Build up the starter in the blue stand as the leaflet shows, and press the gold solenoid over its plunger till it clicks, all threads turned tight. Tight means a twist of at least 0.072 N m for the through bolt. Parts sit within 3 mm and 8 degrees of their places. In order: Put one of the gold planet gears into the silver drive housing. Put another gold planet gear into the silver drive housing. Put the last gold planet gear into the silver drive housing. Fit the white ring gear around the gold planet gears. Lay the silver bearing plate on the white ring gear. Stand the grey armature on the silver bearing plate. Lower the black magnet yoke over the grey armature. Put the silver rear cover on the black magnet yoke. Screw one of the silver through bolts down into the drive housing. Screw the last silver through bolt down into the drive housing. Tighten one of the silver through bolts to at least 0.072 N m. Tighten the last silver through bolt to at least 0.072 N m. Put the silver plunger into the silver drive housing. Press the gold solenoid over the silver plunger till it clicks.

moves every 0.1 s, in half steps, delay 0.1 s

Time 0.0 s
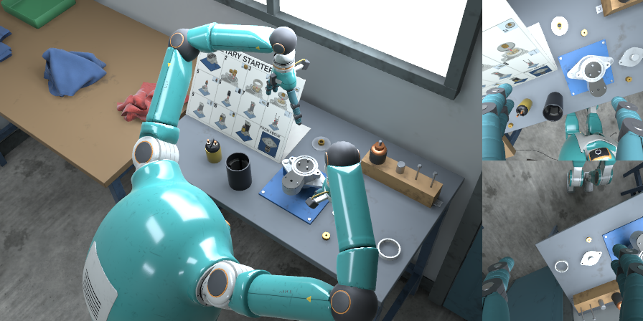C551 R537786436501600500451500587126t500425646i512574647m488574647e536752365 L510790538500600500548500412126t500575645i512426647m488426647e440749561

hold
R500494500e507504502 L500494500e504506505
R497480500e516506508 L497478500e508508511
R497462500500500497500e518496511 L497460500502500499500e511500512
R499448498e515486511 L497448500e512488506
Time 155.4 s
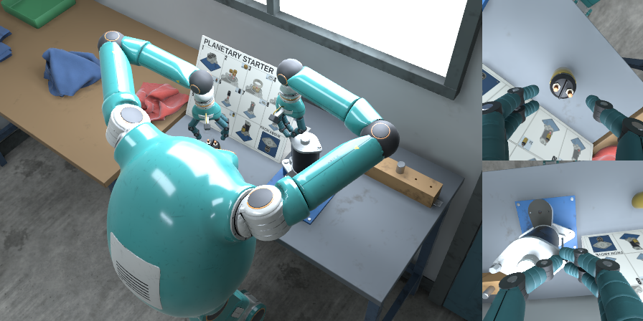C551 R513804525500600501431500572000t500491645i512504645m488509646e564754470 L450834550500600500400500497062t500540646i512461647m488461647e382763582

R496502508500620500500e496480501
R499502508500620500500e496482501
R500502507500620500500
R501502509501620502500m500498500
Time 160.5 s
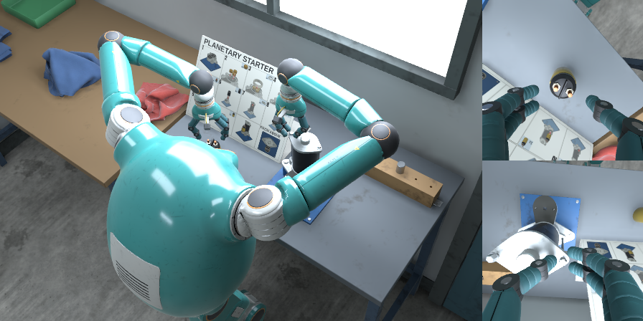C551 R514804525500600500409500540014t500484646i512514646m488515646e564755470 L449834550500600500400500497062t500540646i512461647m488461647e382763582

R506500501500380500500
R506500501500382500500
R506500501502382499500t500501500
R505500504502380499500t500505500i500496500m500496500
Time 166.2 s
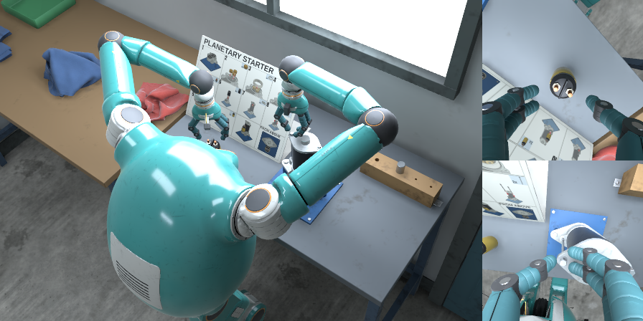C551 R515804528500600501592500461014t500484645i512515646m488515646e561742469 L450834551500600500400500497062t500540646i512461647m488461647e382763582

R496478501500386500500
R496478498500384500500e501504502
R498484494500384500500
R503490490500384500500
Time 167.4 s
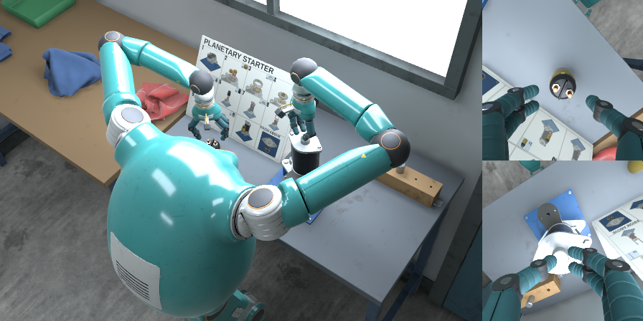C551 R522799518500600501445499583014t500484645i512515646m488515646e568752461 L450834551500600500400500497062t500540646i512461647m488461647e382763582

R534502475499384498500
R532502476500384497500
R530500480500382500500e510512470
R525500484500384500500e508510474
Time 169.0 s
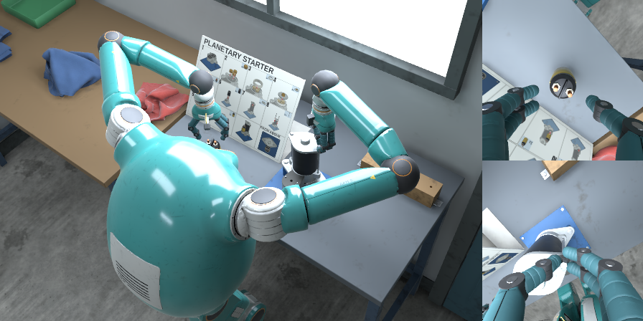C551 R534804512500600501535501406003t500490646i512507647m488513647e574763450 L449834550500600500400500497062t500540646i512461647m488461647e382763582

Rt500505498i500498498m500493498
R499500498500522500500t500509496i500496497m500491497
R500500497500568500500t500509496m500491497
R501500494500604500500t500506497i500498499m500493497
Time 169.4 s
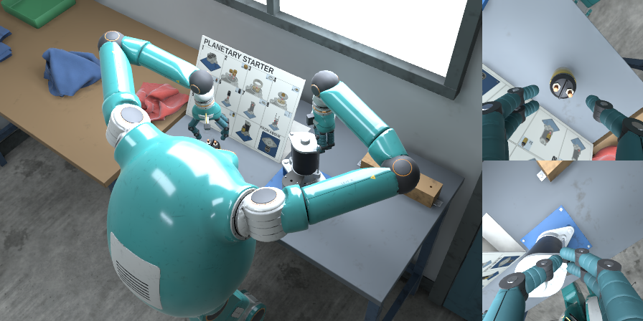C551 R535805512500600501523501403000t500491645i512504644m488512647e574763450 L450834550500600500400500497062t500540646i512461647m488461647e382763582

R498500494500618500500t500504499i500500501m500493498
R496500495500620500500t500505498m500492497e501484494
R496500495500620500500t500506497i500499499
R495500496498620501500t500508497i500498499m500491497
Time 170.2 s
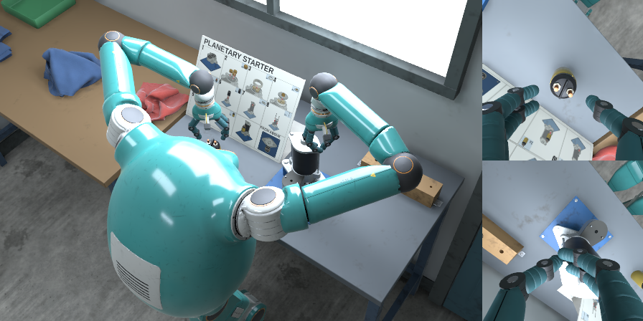C551 R533804510501600501400501495000t500492645i512502644m488511646e574758448 L450834550500600500400500497062t500540646i512461647m488461647e382763582

R492500506500618500500
R492500506500620500500e495482504
R494500509500620500500t500509496e497480502
R497500510501620502500
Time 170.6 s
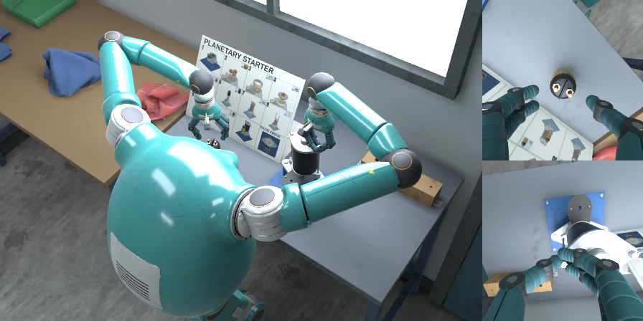C551 R532804510501600500433500574000t500491645i512502644m488510646e573755448 L450834550500600500400500497062t500540646i512461647m488461647e382763582

R497500510501620502500
R500498510500620500500
R501500512500620500500
R503500510502620499500e494482505
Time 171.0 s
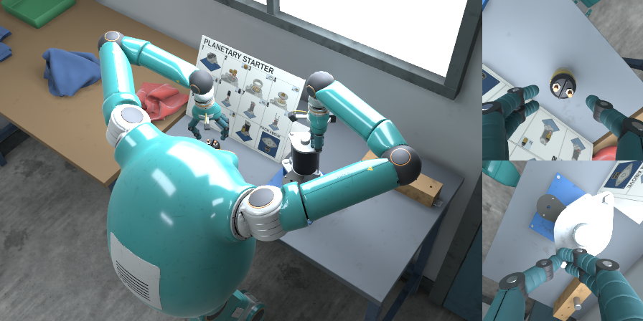C551 R532804512500600500515500599000t500491645i512502644m488510646e573753449 L449834550500600500400500497062t500540646i512461647m488461647e382763582

R504500509502620499500e494480502
R506500508500620500500
R508500507500620500500
R509498506500620500500
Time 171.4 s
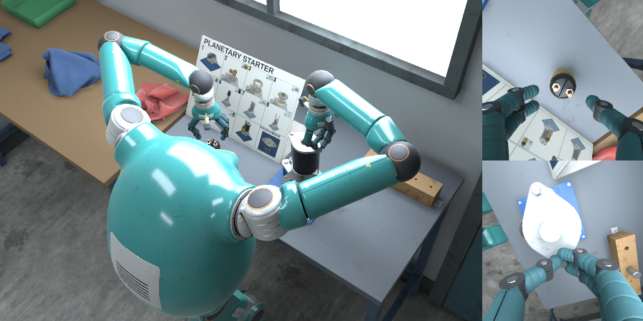C551 R532805513500600500586500551000t500491645i512502644m488510646e572749449 L449834550500600500400500497062t500540646i512461647m488461647e382763582

R508500504500620500500
R510500503500620500500e497482492
R508500501500620500500
R507500500502598499500
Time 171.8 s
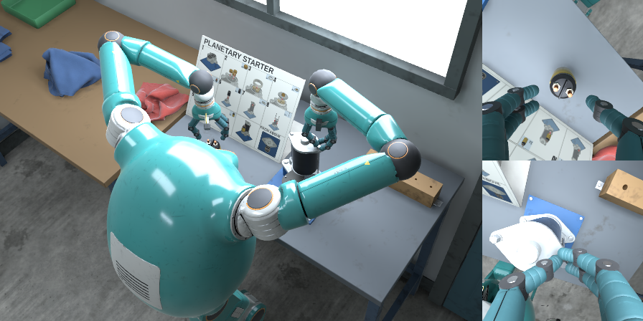C551 R533804513500600500594500465000t500491645i512502644m488511646e571747448 L449834550500600500400500497062t500540646i512461647m488461647e382763582

R506500501502550499500
R503500500500514500500
hold
hold
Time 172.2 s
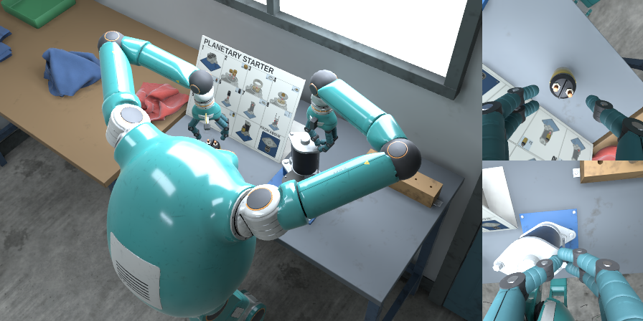C551 R534804513500600501577501436000t500492645i512502644m488511647e571745447 L449834550500600500400500497062t500540646i512461647m488461647e382763582

Rt500505498i500499500m500495498
R503498500t500501500i500499500m500499500
Rt500499500i500501500m500501500
Rt500497500i500503500m500503500
Rt500496500i500505500m500504500
Ri500505500
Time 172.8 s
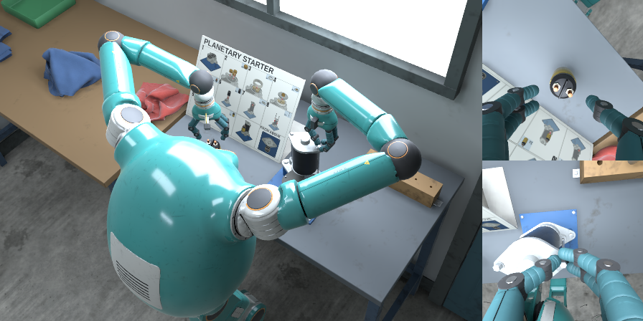C551 R534804513500600501577501436002t500489645i512503644m488513647e571745447 L450834551500600500400500497062t500540646i512461647m488461647e382763582

Rt500497500i500506501m500502500
Rt500498500i500507502
Rt500498500i500507502
Ri500505502
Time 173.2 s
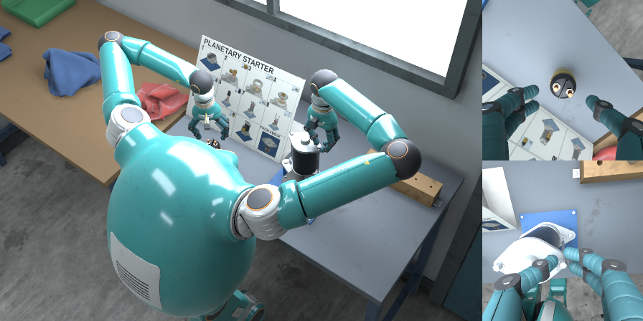C551 R534804513500600501577501437010t500485645i512510645m488515647e571745447 L450834551500600500400500497062t500540646i512461647m488461647e382763582

R498500501500478500500t500499500i500503501
R497500502500432500500i500502501
R495500504500396500500
R494500502500382500500e502508506
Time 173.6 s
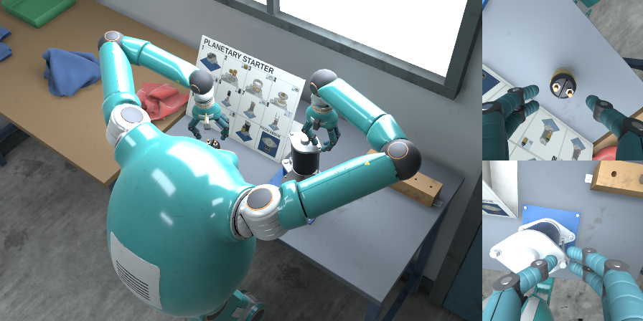C551 R534804513500600501594500465013t500484645i512514646m488515647e571746448 L449834551500600500400500497062t500540646i512461647m488461647e382763582

R494500499500380500500
R493500498502380499500
R495500496502380499500
R496500495500380500500
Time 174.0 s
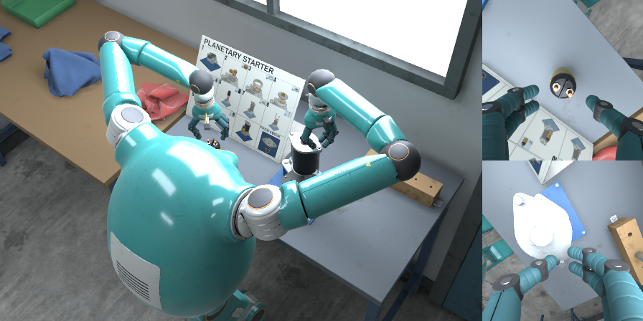C551 R532804513500600501586499551014t500484645i512515647m488515647e572749449 L450834551500600500400500497062t500540646i512461647m488461647e382763582

R496500495500380500500e501510502
R496500495500380500500
R499500496500382500500
R501502494500380500500
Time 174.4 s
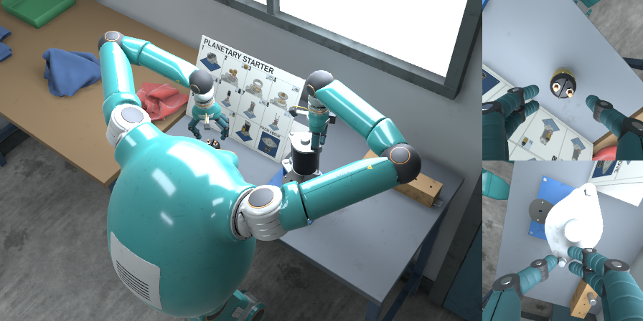C551 R532804512500600501515499599014t500484645i512515647m488515647e572752449 L449834551500600500400500497062t500540646i512461647m488461647e382763582

R501500494500380500500e502510496
R502500496500380500500
R504500495500380500500
R505502496500382500500
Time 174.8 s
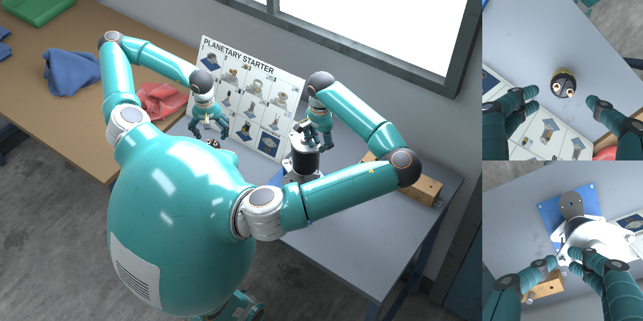C551 R532804511500600501433499574014t500484645i512514647m488515647e573754448 L449834551500600500400500497062t500540646i512461647m488461647e382763582

R506500498502382499500e503508498
R506500498502380499500
R504500499499380498500
R506498501499380498500
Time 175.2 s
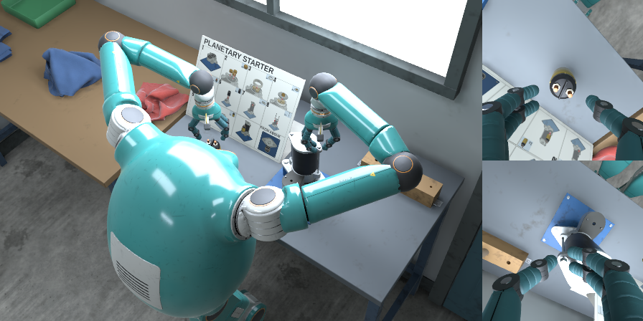C551 R533804510500600501400500495014t500484645i512515647m488515647e574757448 L449834551500600500400500497062t500540646i512461647m488461647e382763582

R505500504500380500500t500505500i500495500m500494500e500510503
R505500504500380500500
R504500505500380500500t500505500i500495500m500494500
R504504505500380500500t500505500i500495500m500499499
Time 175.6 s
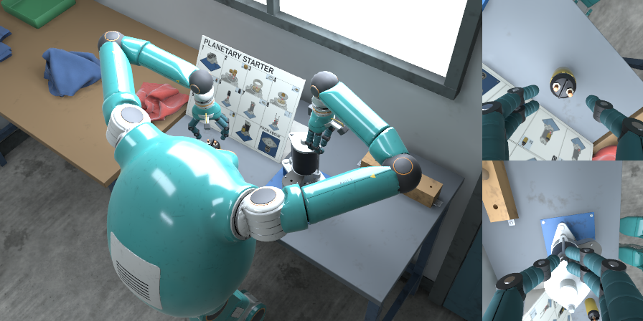C551 R534804511500600501441501419006t500488645i512511647m488512647e574760449 L449834551500600500400500497062t500540646i512461647m488461647e382763582

R504502505500380500500t500505500i500495500e499510506
R502502506500380500500t500501500i500497500m500497499
R499500506502404499500t500503498i500498498m500494498
R500500503500450500500t500506496i500496497m500490497
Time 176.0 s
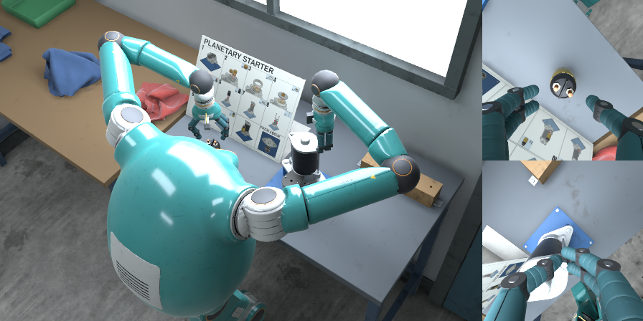C551 R535804512500600500523500403002t500491646i512506647m488513647e574763450 L450834551500600500400500497062t500540646i512461647m488461647e382763582

R500500500500508500500t500510495i500494497m500488496
R500500497500566500500
R501500494500604500500t500508496i500497499e502484489
R498500494500618500500
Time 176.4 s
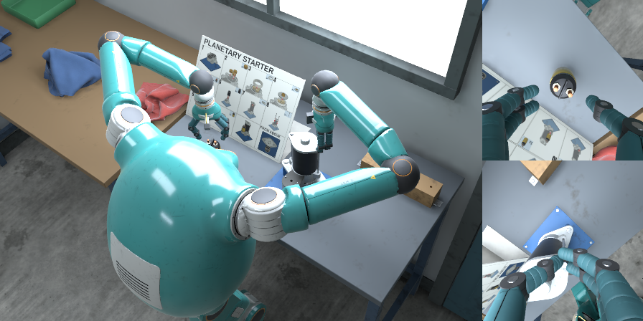C551 R535804512500600501504501400000t500493644i512502644m488512647e574763450 L450834551500600500400500497062t500540646i512461647m488461647e382763582

R496500495500620500500
R496502495500620500500m500488495
R495500496500620500500
R493500498500620500500e499484496
